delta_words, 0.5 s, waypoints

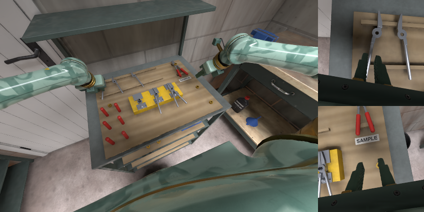R 219 369 444, -23 87 44, 89 1 46, 30. L -316 424 392, -12 89 44, 97 1 24, 15. Base. Camera 484, 0 83 56, 100 0 0

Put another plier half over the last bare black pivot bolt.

R right 47 up 11 away 40 tipaway 1 cw 3 L left 1 down 3 away 7 cw 1 B500500500
